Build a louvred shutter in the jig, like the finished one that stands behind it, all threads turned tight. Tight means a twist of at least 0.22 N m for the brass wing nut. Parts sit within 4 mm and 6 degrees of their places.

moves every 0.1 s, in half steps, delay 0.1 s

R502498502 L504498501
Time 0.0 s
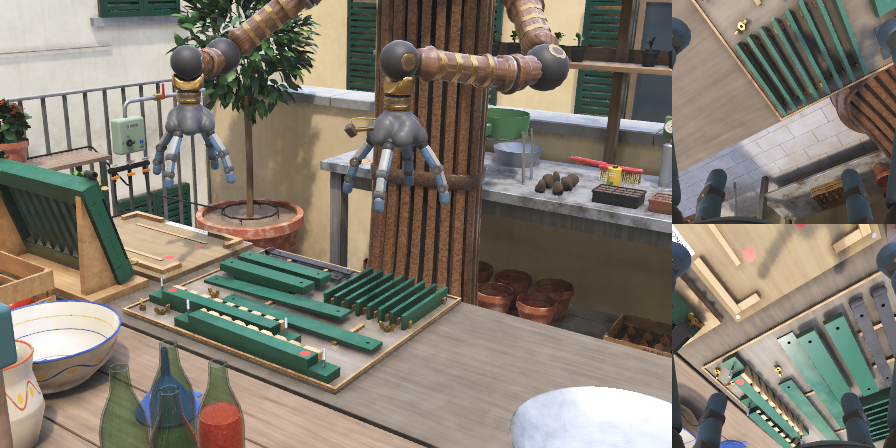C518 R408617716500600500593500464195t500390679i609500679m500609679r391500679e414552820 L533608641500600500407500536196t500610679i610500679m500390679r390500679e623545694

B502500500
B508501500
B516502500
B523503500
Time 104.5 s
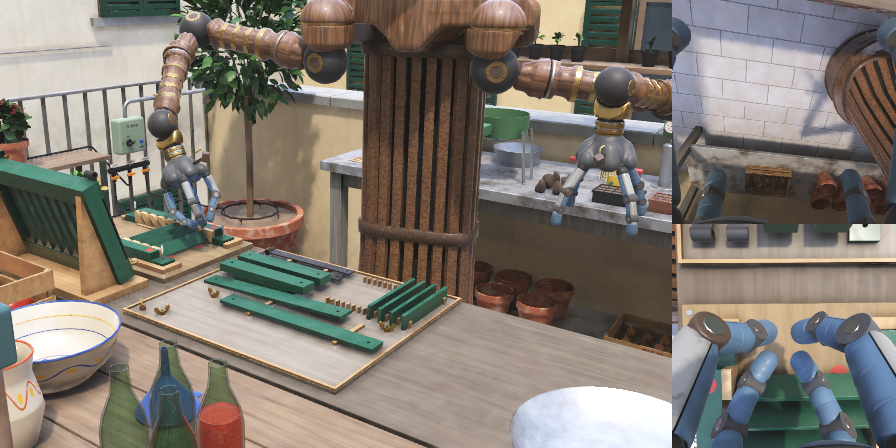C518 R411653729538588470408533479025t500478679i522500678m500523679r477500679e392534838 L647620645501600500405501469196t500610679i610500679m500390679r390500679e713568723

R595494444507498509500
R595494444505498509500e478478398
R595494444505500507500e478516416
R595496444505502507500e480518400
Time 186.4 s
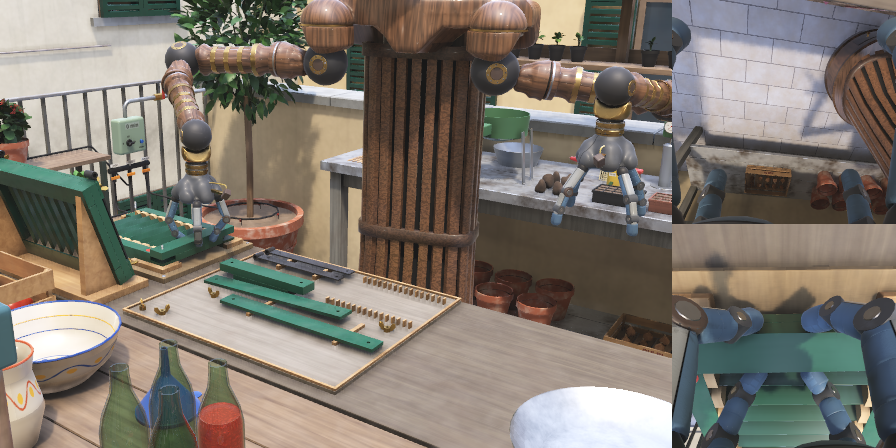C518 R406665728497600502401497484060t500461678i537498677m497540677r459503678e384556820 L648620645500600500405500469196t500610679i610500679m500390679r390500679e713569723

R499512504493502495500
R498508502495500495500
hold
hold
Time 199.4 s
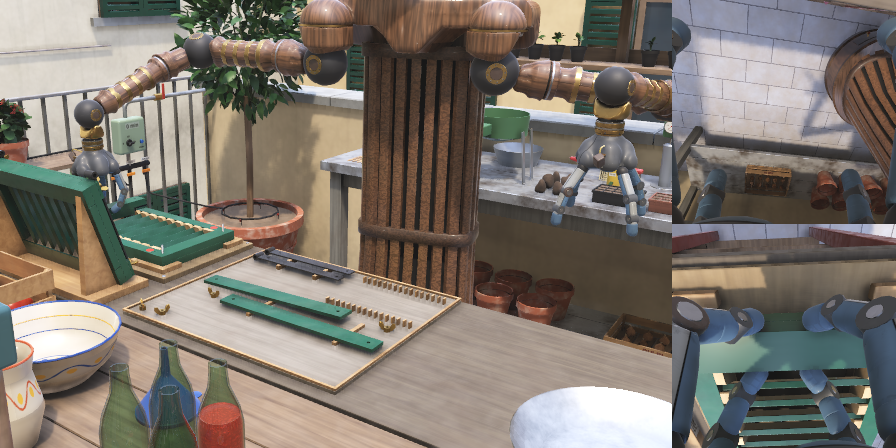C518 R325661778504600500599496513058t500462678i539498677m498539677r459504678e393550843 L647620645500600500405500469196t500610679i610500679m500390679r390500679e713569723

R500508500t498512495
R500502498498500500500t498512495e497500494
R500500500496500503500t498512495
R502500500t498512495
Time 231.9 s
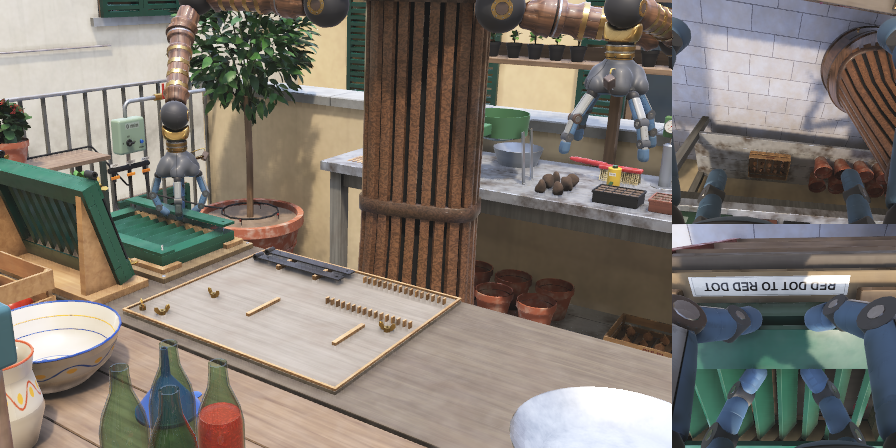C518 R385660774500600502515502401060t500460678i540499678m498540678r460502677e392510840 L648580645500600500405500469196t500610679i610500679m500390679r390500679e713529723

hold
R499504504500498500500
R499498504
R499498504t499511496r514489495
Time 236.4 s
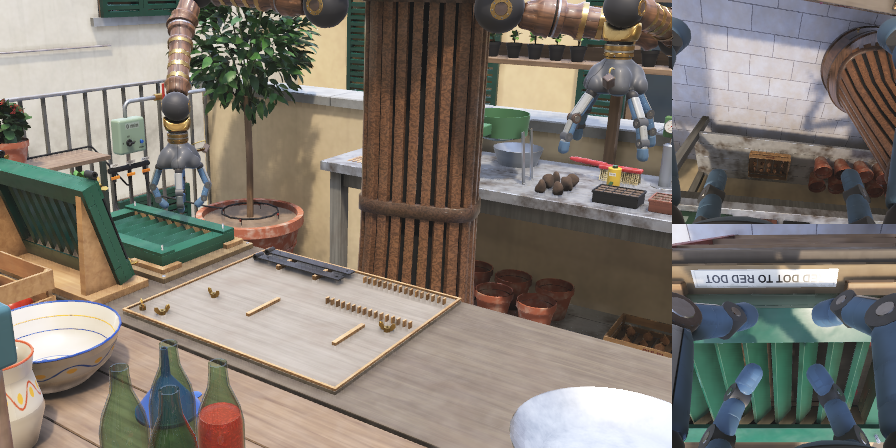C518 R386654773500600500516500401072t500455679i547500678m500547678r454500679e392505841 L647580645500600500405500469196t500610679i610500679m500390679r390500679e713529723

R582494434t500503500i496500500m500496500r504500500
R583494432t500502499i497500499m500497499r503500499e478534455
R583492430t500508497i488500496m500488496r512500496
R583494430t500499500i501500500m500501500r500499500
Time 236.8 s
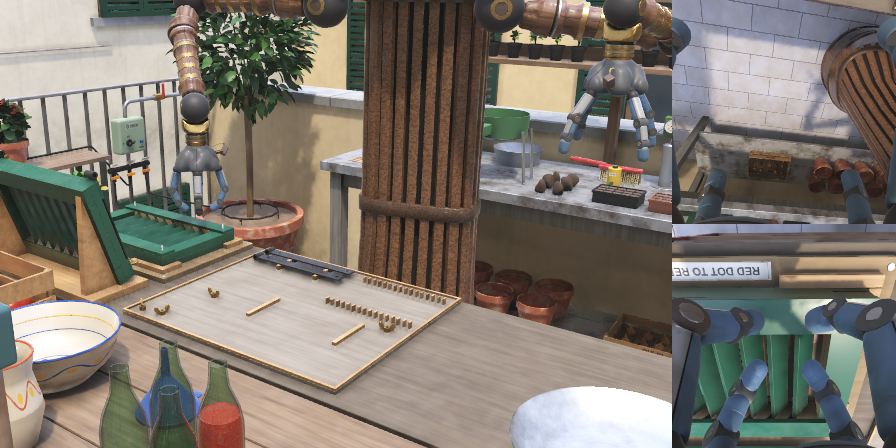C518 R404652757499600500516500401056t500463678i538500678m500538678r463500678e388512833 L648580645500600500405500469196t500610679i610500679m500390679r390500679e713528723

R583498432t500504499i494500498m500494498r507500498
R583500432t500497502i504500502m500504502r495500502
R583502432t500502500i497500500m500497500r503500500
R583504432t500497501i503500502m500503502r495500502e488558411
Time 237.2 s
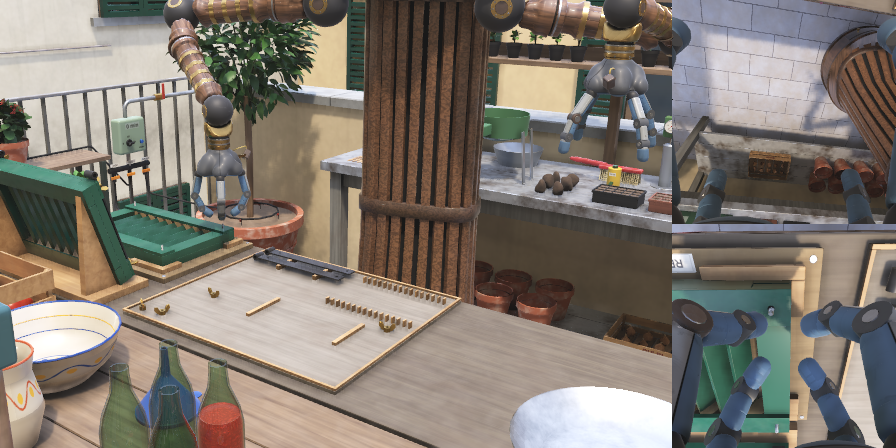C518 R423651742500600500516501401048t500466677i533500677m500533677r468500677e384524819 L648580645500600500405500469196t500610679i610500679m500390679r390500679e713528723

R583506432t500498501
R581510432
R581512432i502500501
R581514432
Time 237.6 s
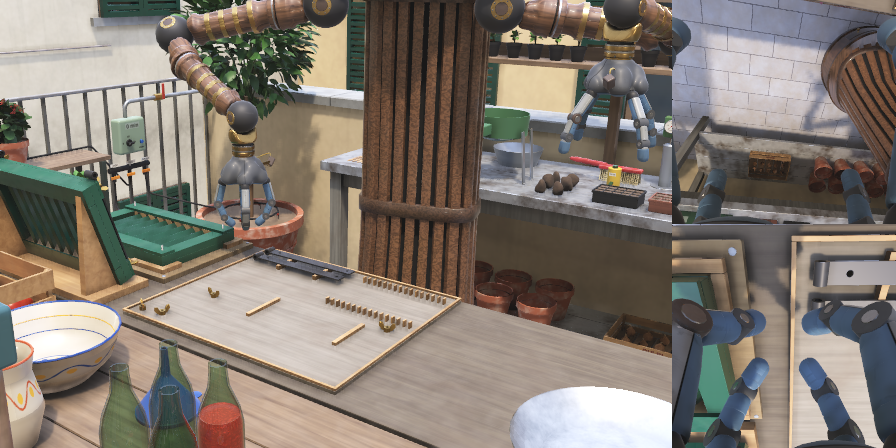C518 R441653726500600501516501401053t500464679i536500678m500536678r464500679e383538799 L648580645500600500405500469196t500610679i610500679m500390679r390500679e713529723

R582516434
R582516434498498500500e526556399
R580518436e533552401
R572520440e536550412
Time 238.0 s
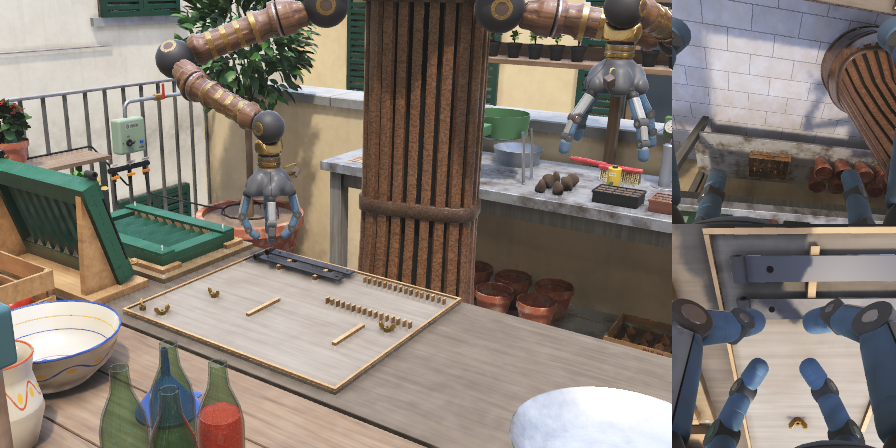C518 R459657710499600500517501401053t500463679i537500679m500536678r464500679e387552777 L648580645500600500405500469196t500610679i610500679m500390679r390500679e713529723

R551522459e530540439
R527522478
R509514495
R502504502
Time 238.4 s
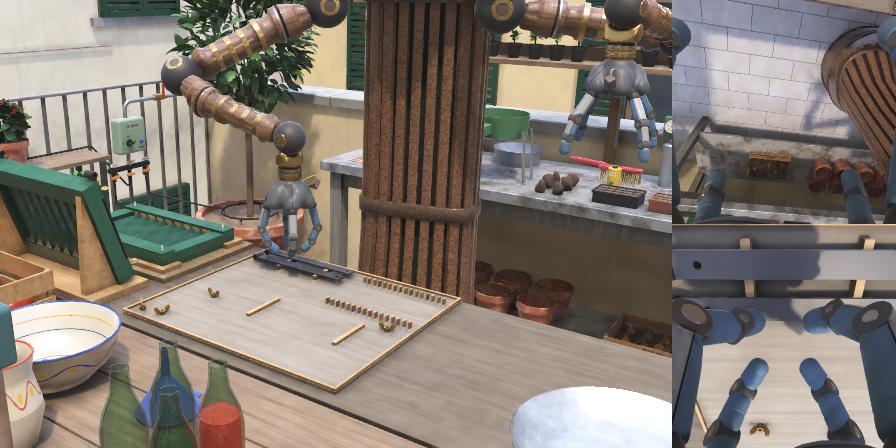C518 R471662700499600501517501401053t500463679i537500679m500536678r464500679e394561762 L648581644500600500405500469196t500610679i610500679m500390679r390500679e713529724

hold
hold
hold
hold
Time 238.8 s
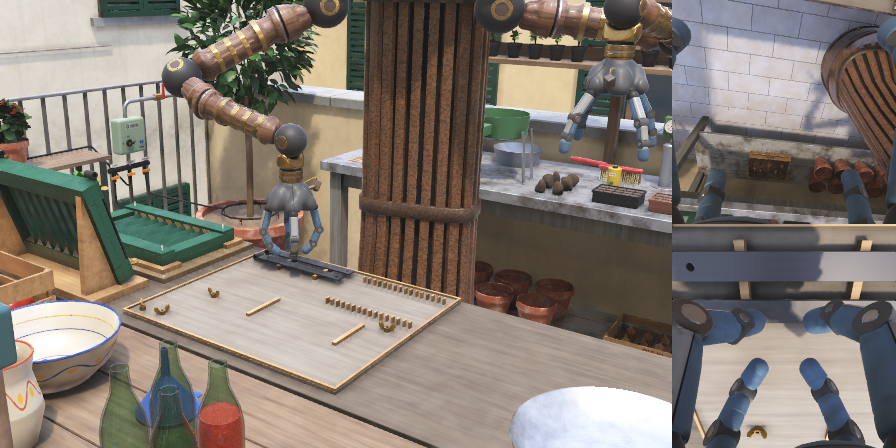C518 R472662700499600500517500401053t500463679i537500679m500536678r464500679e394562762 L648580645500600500405500469196t500610679i610500679m500390679r390500679e713529724

R496498503
hold
hold
R498500502
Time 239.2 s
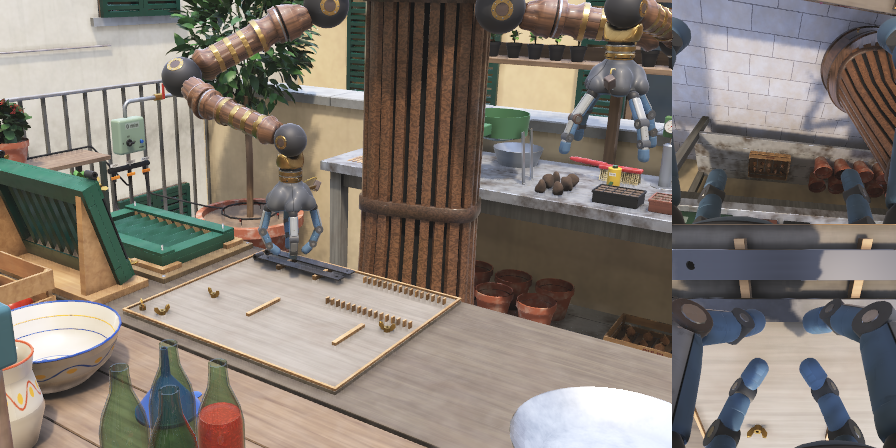C518 R472662700499600500517500401053t500463679i537500679m500536678r464500679e394561762 L648580645500600500405500469196t500610679i610500679m500390679r390500679e713529724

hold
hold
R510512511500500498500
R517524520
R512532514
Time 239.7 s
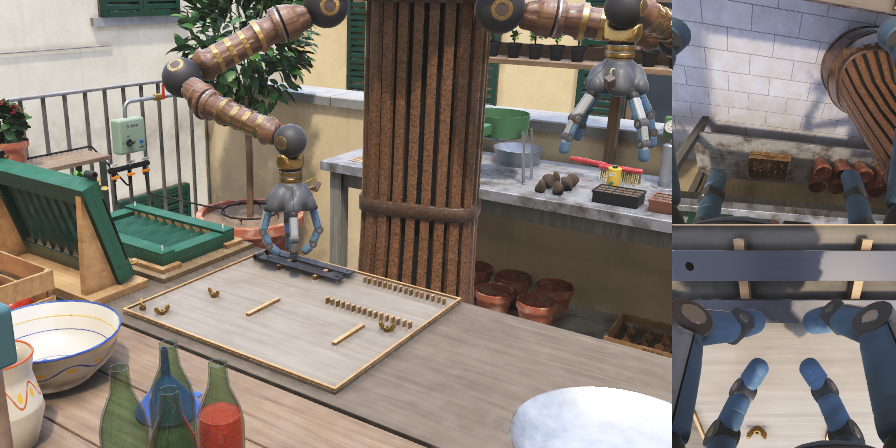C518 R472663700500600500517500401053t500463679i537500679m500536678r464500679e395562763 L648580645500600500405500469196t500610679i610500679m500390679r390500679e713529724

R503534506
R501530504
R498524502
R498518502
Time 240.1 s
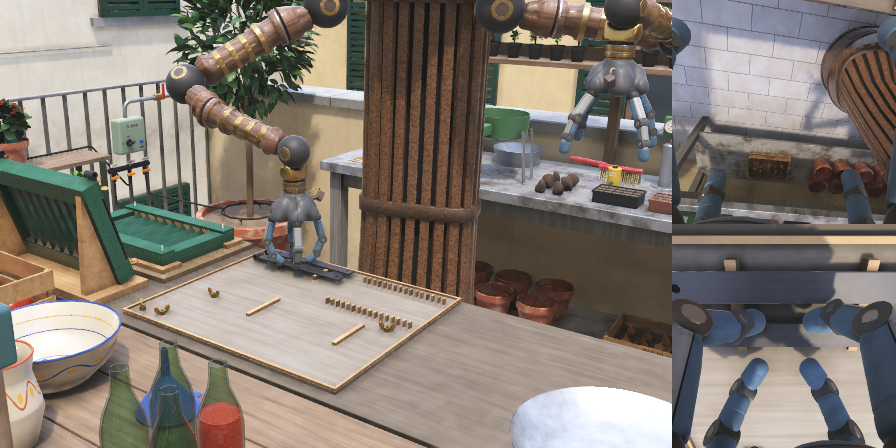C518 R474670702500600500517500401053t500463679i537500679m500536678r464500679e397566763 L648580645500600500405500469196t500610679i610500679m500390679r390500679e713529724

R500512502
R498506500500500500500
hold
R496500499
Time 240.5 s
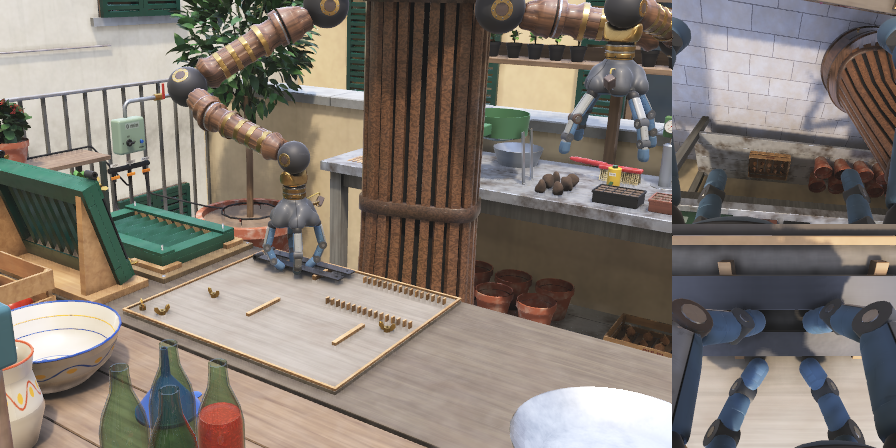C518 R474674702500600500517500401053t500463679i537500679m500536678r464500679e397568763 L648580645500600500405500469196t500610679i610500679m500390679r390500679e713529724

R496500499
hold
hold
hold
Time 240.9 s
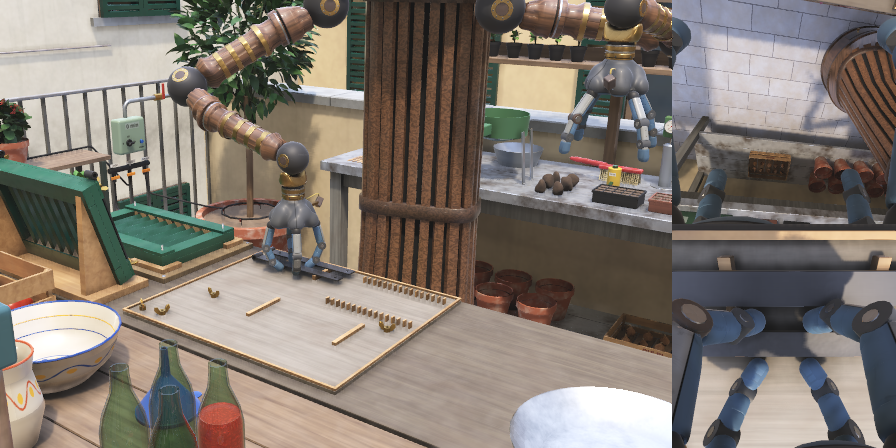C518 R473674701500600500517500401053t500463679i537500679m500536678r464500679e397568763 L648580645500600500405500469196t500610679i610500679m500390679r390500679e713529724

R501500504
R501502504
R500504502
hold
R498500502
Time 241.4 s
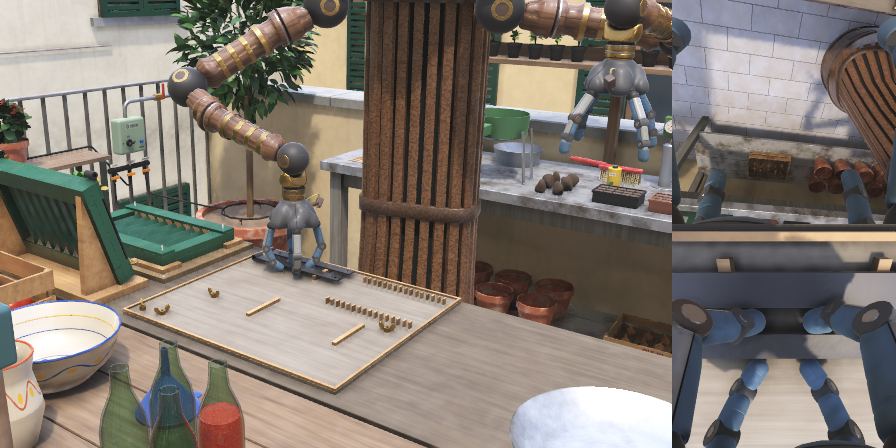C518 R474674701500600500517500401053t500463679i537500679m500536678r464500679e398568763 L648580645500600500405500469196t500610679i610500679m500390679r390500679e713529724

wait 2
Rt500503500i497500500m500498500r502500500
Rt500505500i495500500m500496500r505500500
Rt500505500i494500500
Rt500500499i494500500m500496500r505500500
Ri494500499m500496500r505500500
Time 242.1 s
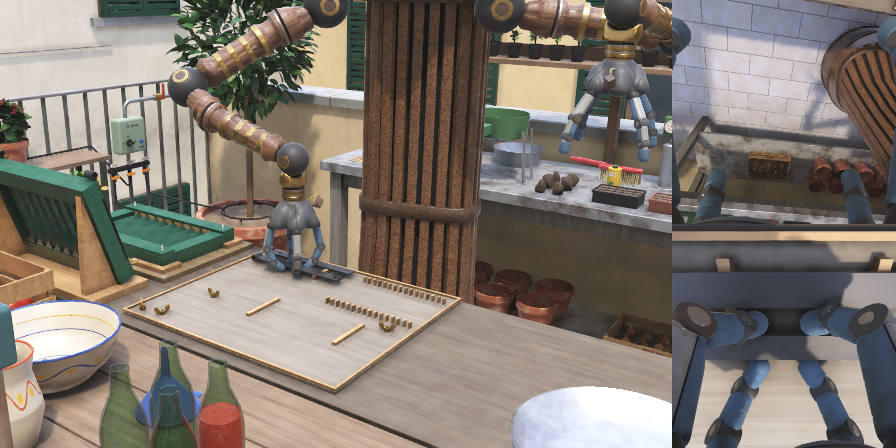C518 R474674701500600500517500401047t500467679i533500679m500533678r467500679e398568763 L648580645500600500405500469196t500610679i610500679m500390679r390500679e713529724

Rt500501500i498500499m500499500r501500500
Rt500507498i492500496m500493497r507500496
Rt500512496i485501493m500487494r514500493
R498496502t500514494i480501490m500482491r519499490
R500480502i483502492m502483492r517498492
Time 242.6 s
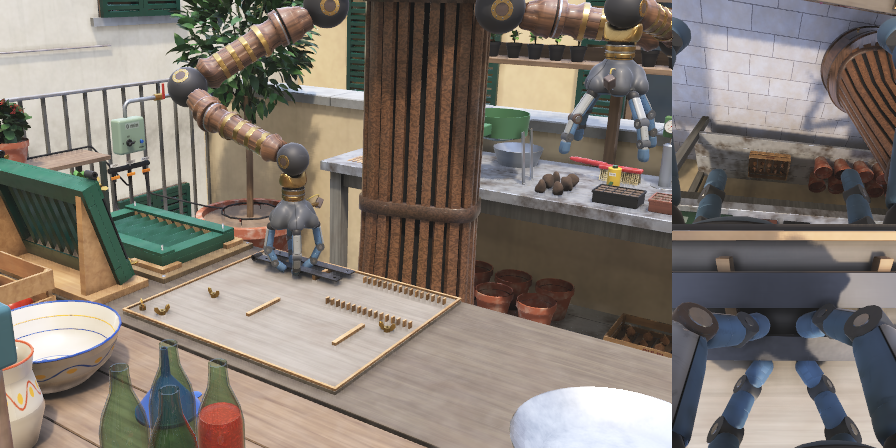C518 R473674701500600500517500401041t500469678i529499678m499530678r471502678e398568763 L648580645500600500405500469196t500610679i610500679m500390679r390500679e713529724

R497462505500498500500r516496492e489474493
R473440510500484500500i487506494m505487494r515494493
R448424517500468500500r515493493
R423432525500454500500i487507493m506487494r515492493
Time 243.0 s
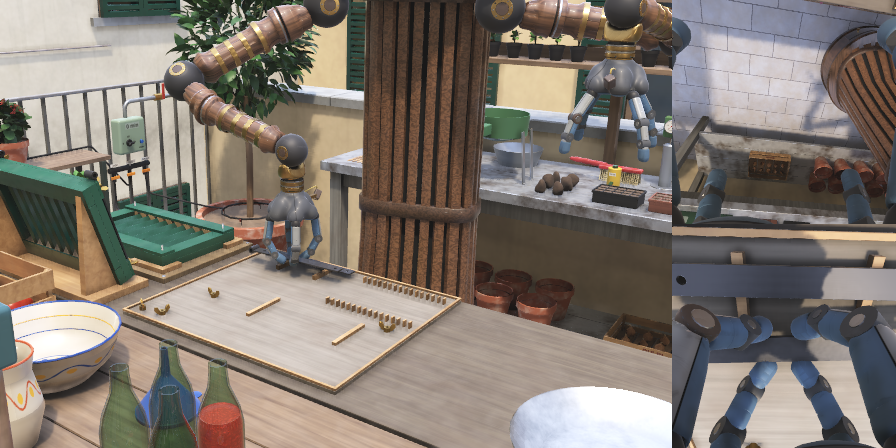C518 R471667702500600500522500403036t500472677i526496677m497527677r473504677e394562763 L648580645500600500405500469196t500610679i610500679m500390679r390500679e713529724

R403450530500444500500
R395460531500440500500i486508493r514491493
R397464532500438500500e468380535
R399472530500438502500
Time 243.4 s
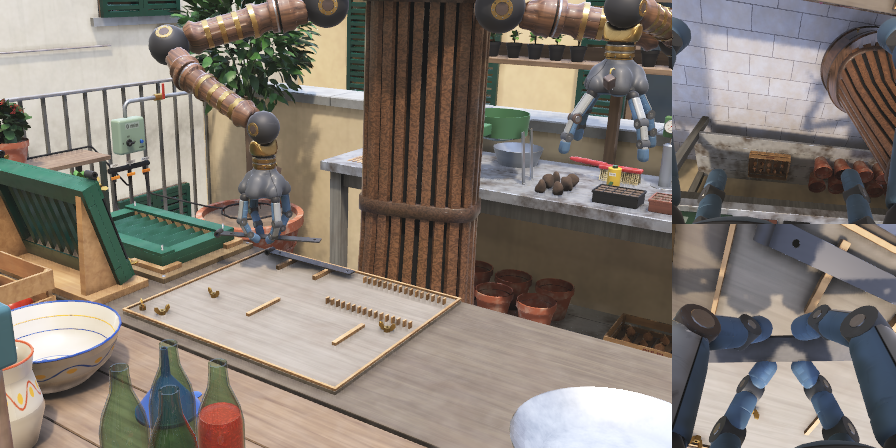C518 R452655708500600500559500419036t500472677i526497677m497527677r473504677e384538772 L648580645500600500405500469196t500610679i610500679m500390679r390500679e713529724

R397478530500438502500i487509494m507487494r515490493
R397486530502438500500
R397492532502440500500
R399498530500438502500i486510493m508487493r515489492e500430516
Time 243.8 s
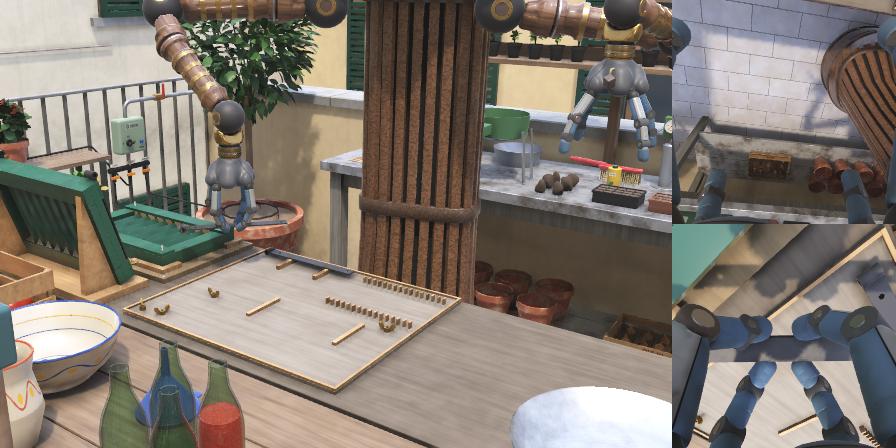C518 R429650714500600500590500456036t500472677i526497677m497527677r472503677e380515779 L648580645500600500405500469196t500610679i610500679m500390679r390500679e713529724

R399504530498438502500
R407514529500444502500e498490543
R421522525500452502500i486511493m509487494r514488493e495536567
R450530519500468500500e496558561
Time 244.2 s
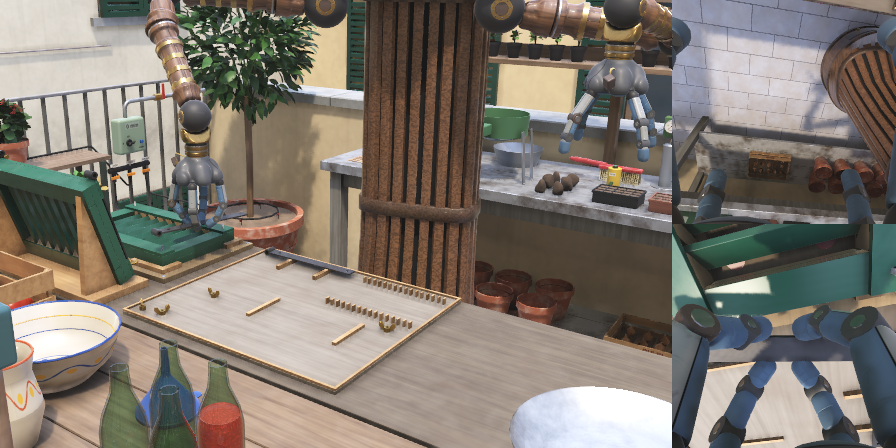C518 R407652720499600499600501500036t500472678i526498677m497527677r472503677e380505786 L648580645500600500405500469196t500610679i610500679m500390679r390500679e713529724

R477530509500486500500e499556538
R496520503t499511495i487512493m510487493r514487493e500540518
Re501516504
hold
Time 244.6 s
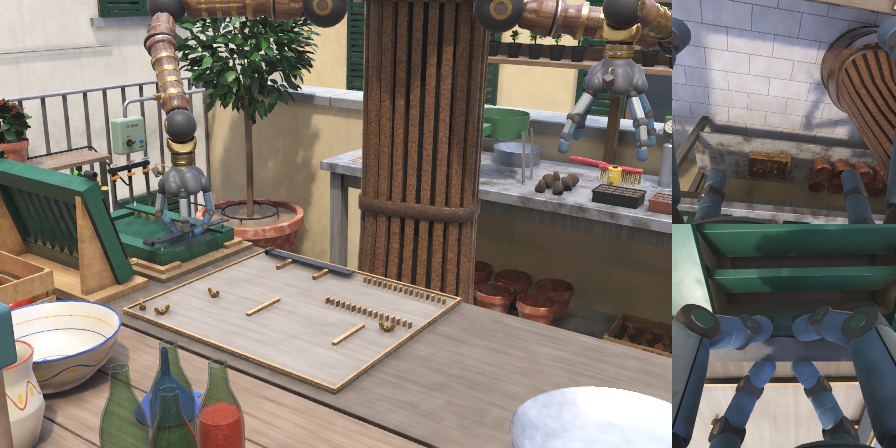C518 R400658723500600500599500515037t500472678i526498677m497528677r472503677e380516796 L647580645500600500405500469196t500610679i610500679m500390679r390500679e713529724

R502496502498498502500
Rt499511494m512487493
hold
hold
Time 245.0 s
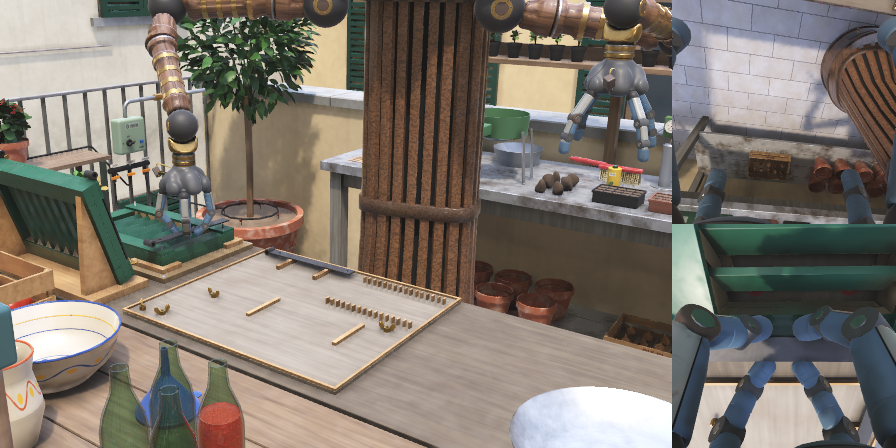C518 R400658722499600499599501516037t500472678i526498677m497528677r472502677e380516796 L648580645500600500405500469196t500610679i610500679m500390679r390500679e713529724

hold
hold
R502496502
hold
R502498502
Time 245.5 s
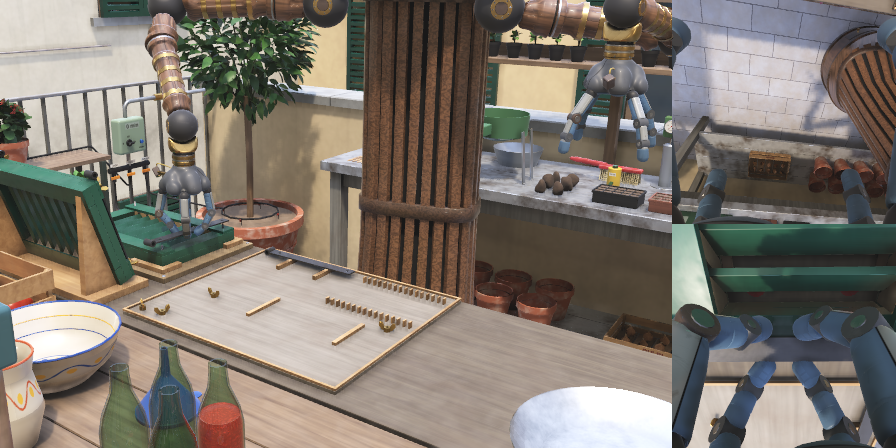C518 R400658722499600499599501516037t500472677i526498677m497528677r472503677e380516796 L647580645500600500405500469196t500610679i610500679m500390679r390500679e713529724

hold
hold
R500500502e501512506
R500504502498500500500e502524516
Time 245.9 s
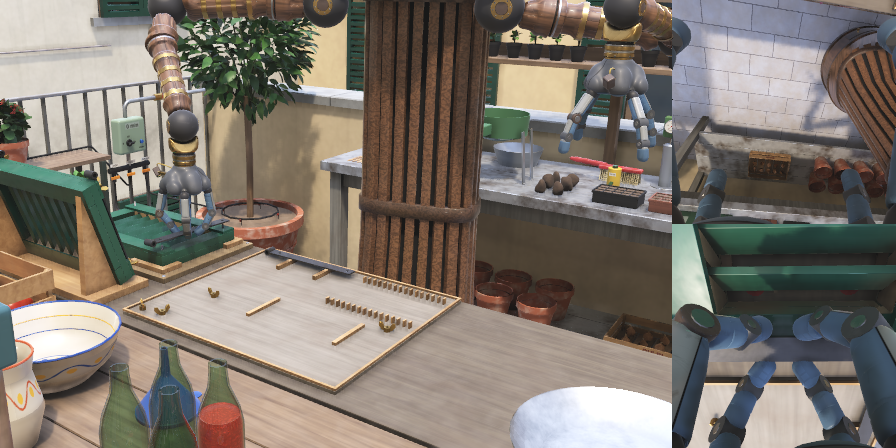C518 R400658722499600499599501516037t500472677i526498677m497528677r472503677e380516796 L648580645500600500405500469196t500610679i610500679m500390679r390500679e713529724

R503506504496500501500e503526522
R505504505e503526524
R505504505498502500500t499511494m513486493e505530520
R507504505t499511494e504528518
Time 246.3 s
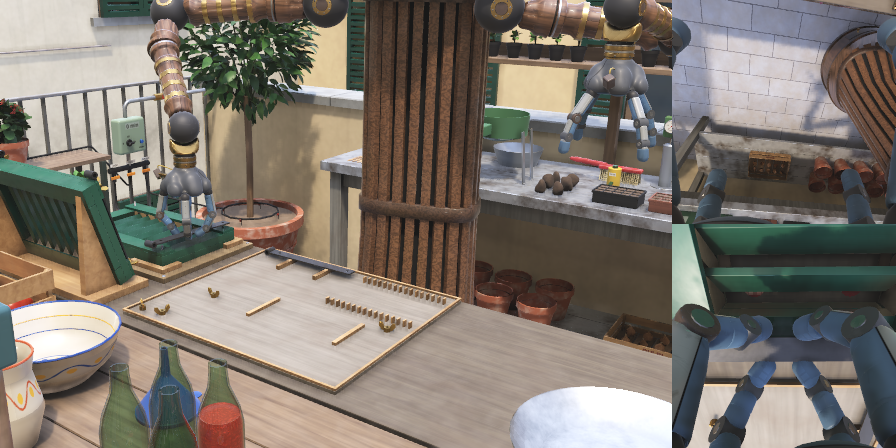C518 R400659723499600498599502516037t500472677i527498677m497528677r472503677e381521801 L648580645500600500405500469196t500610679i610500679m500390679r390500679e713529724

R502504502500500500500t499511494i486512493e504524514
R502504500502498500500t499511494m512487493e503524510
R502502498502498500500t499511494
R502502498502498500500t499511495
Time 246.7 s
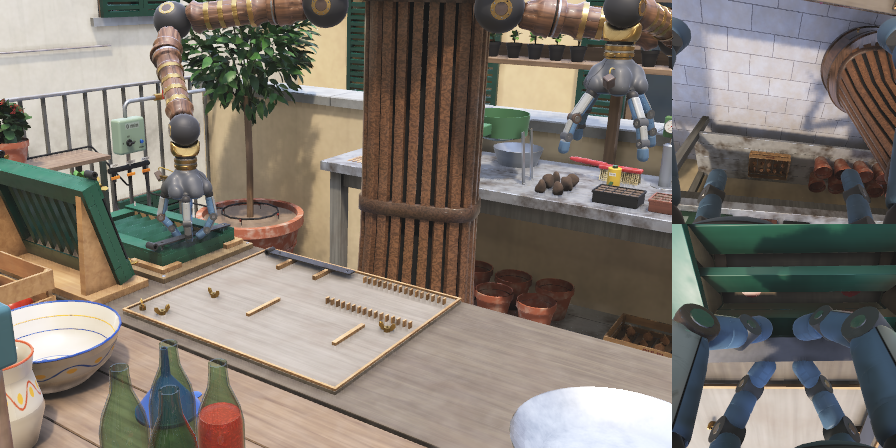C518 R401661723499600498599501515037t500472677i527498677m498528677r472503677e381527804 L647580645500600500405500469196t500610679i610500679m500390679r390500679e713529724

R500502500t499511495
R501502504502500498500t499511495
R501500504t498511494
Rt498511494
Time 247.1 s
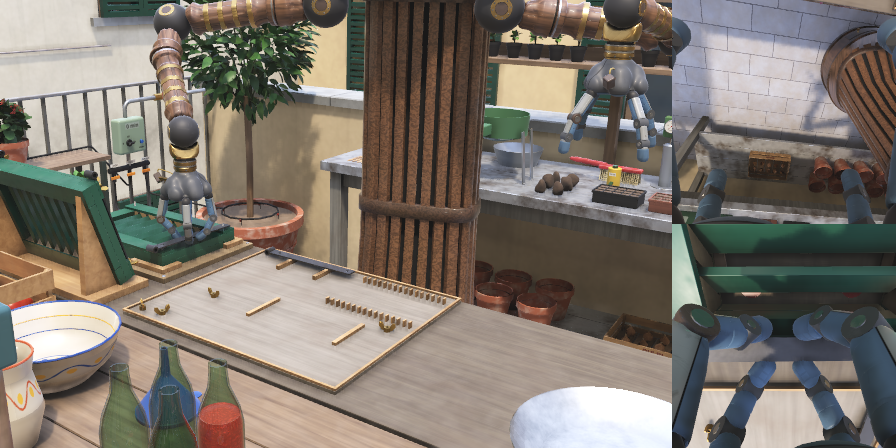C518 R401662723500600499599500516037t500472677i527498677m498528677r472503677e381528803 L648580645500600500405500469196t500610679i610500679m500390679r390500679e713529723

Rt498511494
Rt498511494
R500500502t499509496i489504495m504490495r511496495
R500506502t500503499i496503499m503496499r504497499
R502508502t500499500i501500500m500501500r499500500
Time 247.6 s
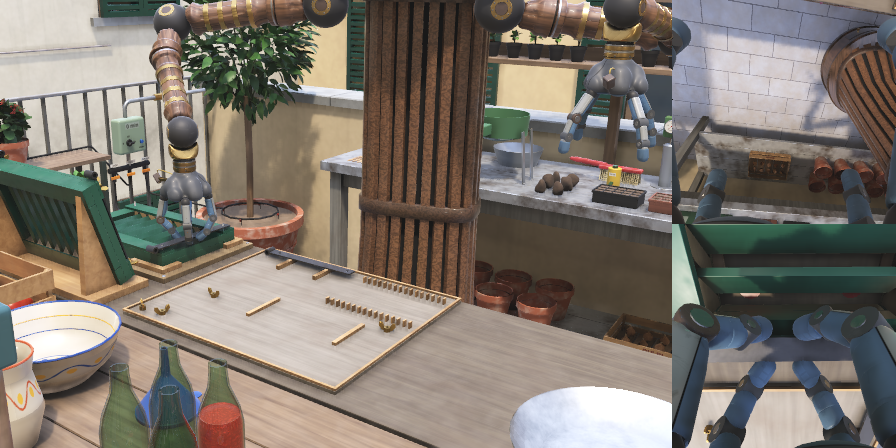C518 R401662723500600500599500516037t500472677i527498677m498528677r472503677e381528803 L648580645500600500405500469196t500610679i610500679m500390679r390500679e713529724

Rt500498500
Rt500498500i502501500m501502500r498499500
R500498502t500498500i503501500m501502500r497499500
Rt500497500i504501500m501503500r496498500
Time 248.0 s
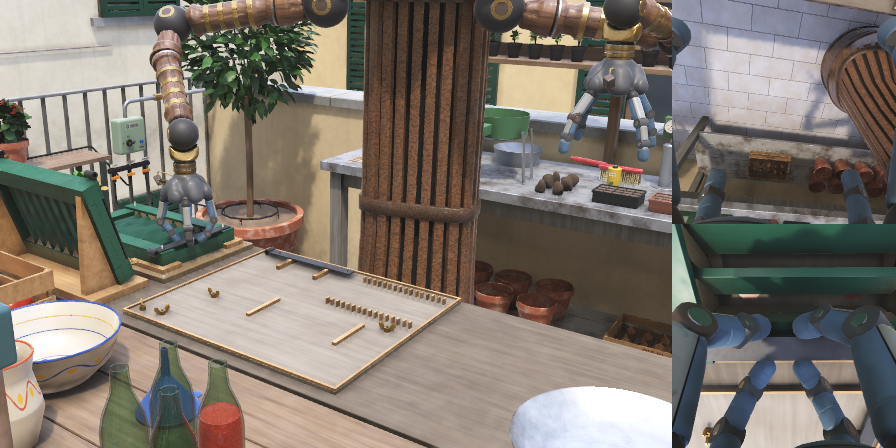C518 R401663723500600500599500516041t500469677i528497677m497530677r471504678e382529803 L648580645500600500405500469196t500610679i610500679m500390679r390500679e713529723

R500496502t500497500i504501500m501503500r496498500
R500490502t500498500i502501500r498499500
R500478502i504501500m501502500r498499500
R504466501500504500500t500498501i504501501m502502501r498499501
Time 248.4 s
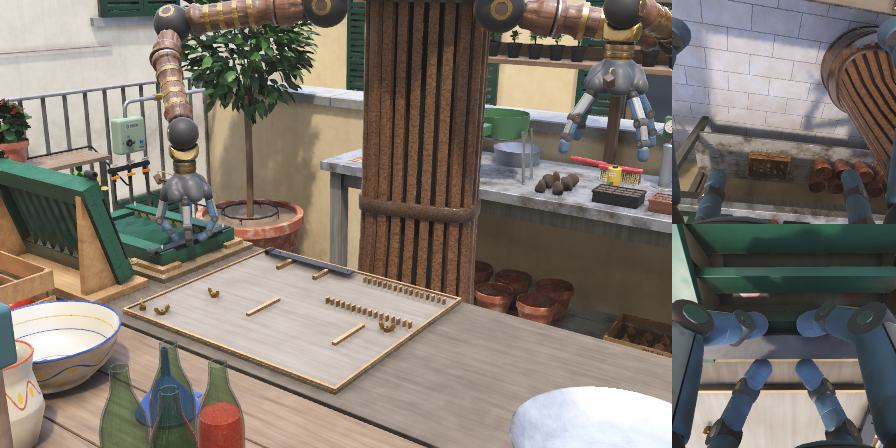C518 R401662722500600500599500516047t500466678i532498677m498533678r467502678e381528803 L648580645500600500405500469196t500610679i610500679m500390679r390500679e713529723

R528454498500516500500i504501501m502503501r497498501
R557448492500532500500t500498501
R581464489500546500500
R597482487500556500500
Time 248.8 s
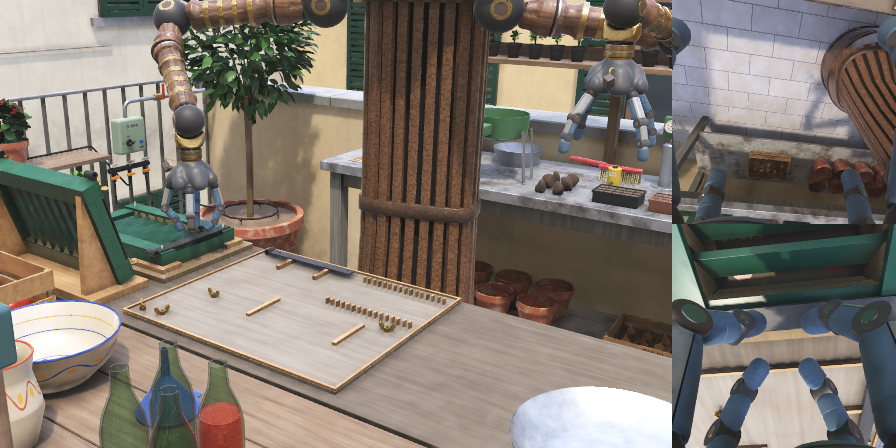C518 R407653722500600499600500504051t500464678i536499678m500536678r464501678e381525805 L647580645500600500405500469196t500610679i610500679m500390679r390500679e713529723

R605492483500560500500t500499500
R605496483500560500500
R603502484500560498500
R603506484500560498500e521586463
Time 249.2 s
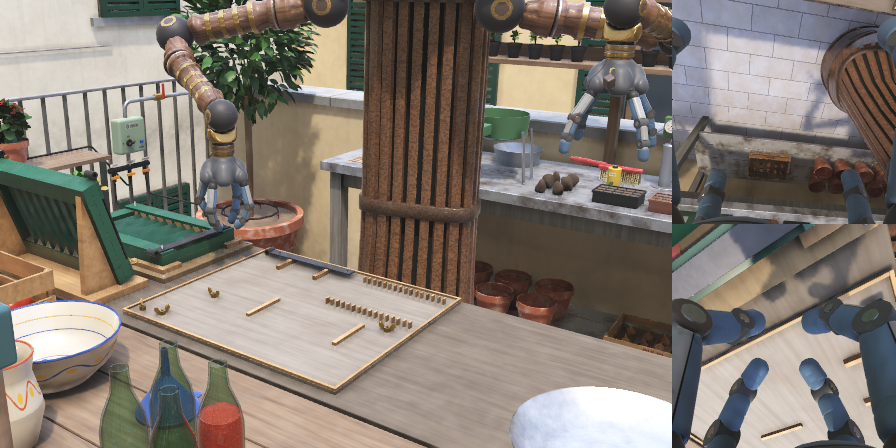C518 R430650718499600499592500460053t500464679i536499678m500536678r464500679e383538802 L648580645500600500405500469196t500610679i610500679m500390679r390500679e713529723

R603512486502560500500e526592458
R603516486502560500500
R605518485500560500500
R603522486500558500500
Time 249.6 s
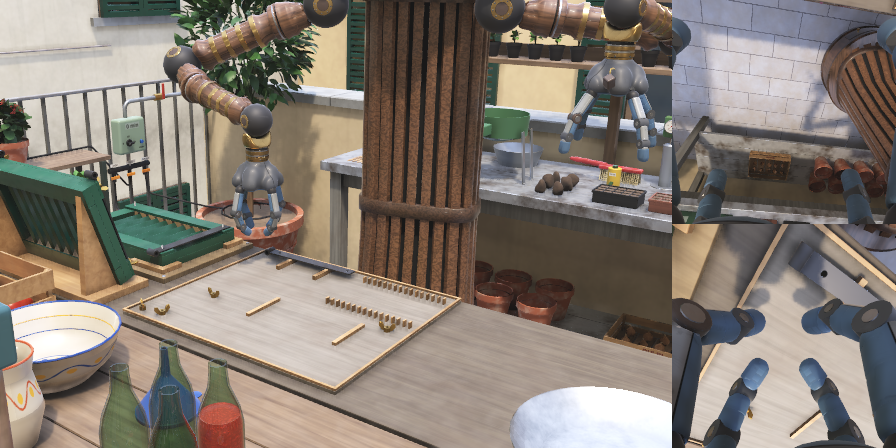C518 R452653714500600500564500423053t500463679i536499678m500536678r464500679e390559793 L648580645500600500405500469196t500610679i610500679m500390679r390500679e713529723

R597526487500556500500
R587528488498550500500
R559526492498536500500
R532524498500520498500
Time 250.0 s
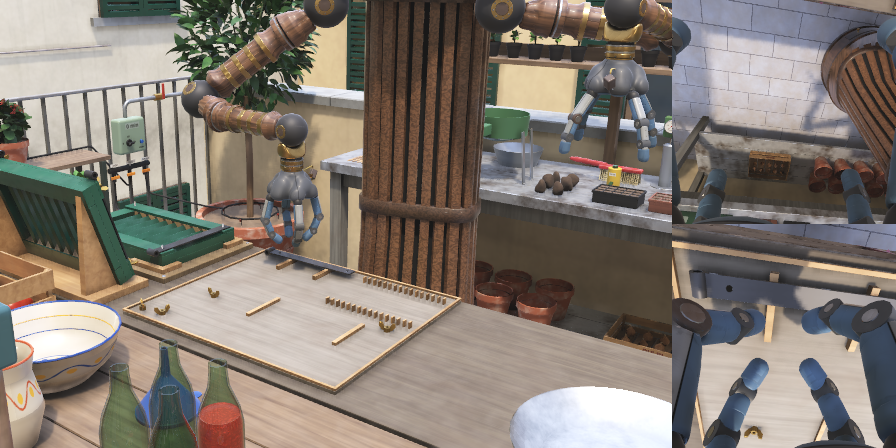C518 R474659710499600500526500403053t500463679i536499678m500536678r464500679e403582786 L648580645500600500405500469196t500610679i610500679m500390679r390500679e713529723

R512516500500508498500
hold
hold
hold
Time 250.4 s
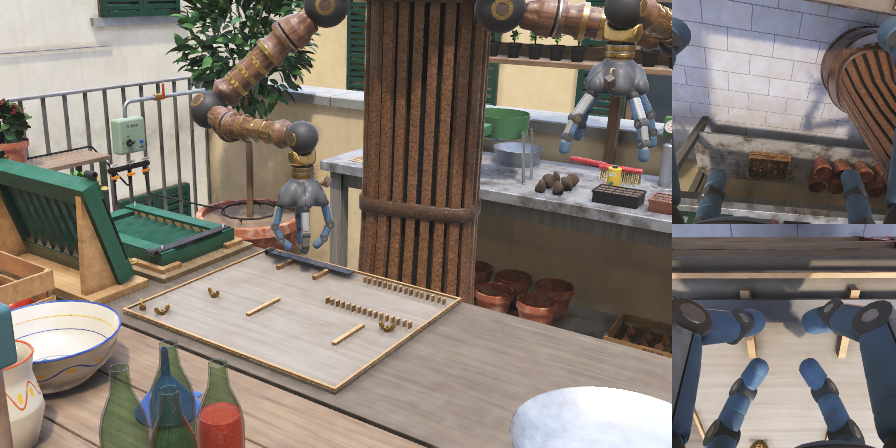C518 R479662709500600500517500401053t500463679i536499678m500536678r464500679e407587785 L648580645500600500405500469196t500610679i610500679m500390679r390500679e713529723

R508512517
R516526528
R511532521
R503534508
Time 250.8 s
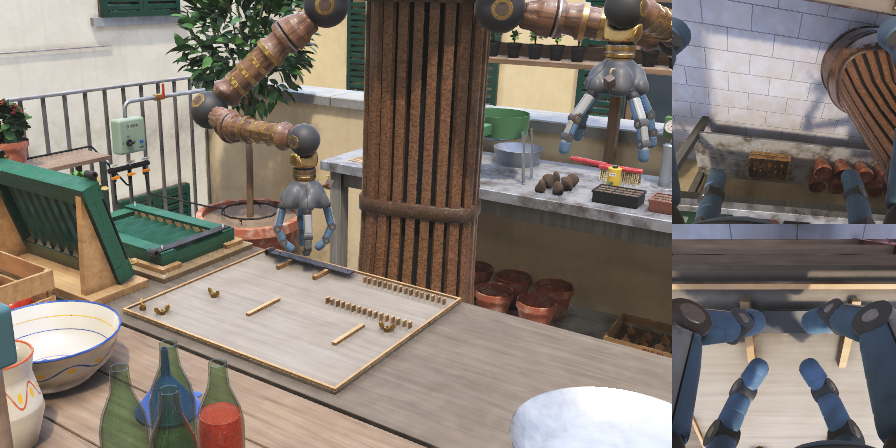C518 R480665712500600500517500401053t500463679i536499678m500536678r464500679e408588787 L648580645500600500405500469196t500610679i610500679m500390679r390500679e713529723

R500534502
R498528502
R498518502
R498512502
